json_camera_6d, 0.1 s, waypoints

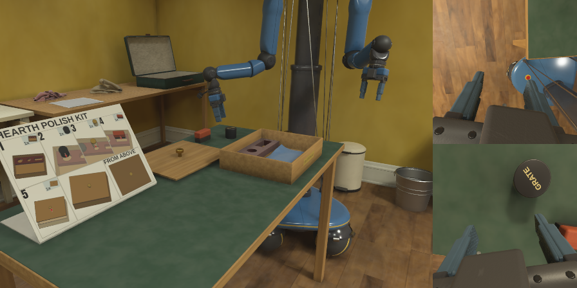R 23 -136 1722, 24 94 24, -25 30 -92, 84. L 669 -206 1469, -14 98 17, -68 -22 70, 60. Base. Camera 1245, -1 -95 -31
{"right": {"position": [0.023, -0.136, 1.722], "rotation": [0.937, -0.165, -0.309, -0.252, 0.296, -0.921], "gripper": 0.084}, "left": {"position": [0.669, -0.206, 1.469], "rotation": [-0.719, 0.019, -0.694, -0.681, -0.218, 0.699], "gripper": 0.060}, "base": [0.000, 0.000, 0.000]}

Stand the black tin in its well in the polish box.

{"right": {"position": [0.058, -0.115, 1.668], "rotation": [0.934, -0.169, -0.315, -0.256, 0.297, -0.920], "gripper": 0.084}, "left": {"position": [0.669, -0.205, 1.468], "rotation": [-0.721, 0.023, -0.693, -0.680, -0.221, 0.700], "gripper": 0.060}, "base": [0.000, 0.000, 0.000]}
